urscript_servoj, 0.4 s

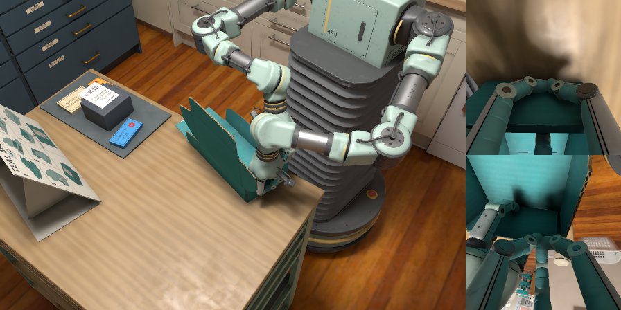R joints 81 13 -85 104 -135 88 98, 476 90 86, 19 36 -91, -84 54 3, 0, tips 0 -9 147, 2 1 143, -9 3 144. L joints 75 22 -80 84 -141 113 48, 544 97 24, 0 0 -100, 91 42 0, 5, tips 0 10 144, 5 1 141, -13 -8 146. Torso joints 316. Base. Camera 1103 551 1031, -44 -46 -77, -71 70 -1
servoj([1.4083, 0.2305, -1.4874, 1.8085, -2.3615, 1.5272, 1.7140]) # right
rq_move(255) # right
set_thumb([0.000, -0.009, 0.147]) # right
set_index([0.002, 0.001, 0.143]) # right
set_middle([-0.009, 0.003, 0.144]) # right
servoj([1.3156, 0.3814, -1.4042, 1.4625, -2.4628, 1.9689, 0.8415]) # left
rq_move(246) # left
set_thumb([0.000, 0.010, 0.144]) # left
set_index([0.005, 0.001, 0.141]) # left
set_middle([-0.013, -0.008, 0.146]) # left
set_torso([0.316])
set_base([0.000, 0.000, 0.0000])

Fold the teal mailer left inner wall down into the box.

servoj([1.3856, 0.2202, -1.5118, 1.7785, -2.3700, 1.5210, 1.7071]) # right
set_thumb([0.000, -0.003, 0.144]) # right
set_index([-0.008, -0.004, 0.138]) # right
set_middle([0.006, 0.002, 0.138]) # right
servoj([1.3203, 0.3705, -1.4198, 1.4501, -2.4708, 1.9725, 0.8374]) # left
rq_move(255) # left
set_index([0.004, 0.001, 0.141]) # left
set_middle([-0.012, -0.008, 0.146]) # left
set_base([0.000, 0.000, -0.0001])
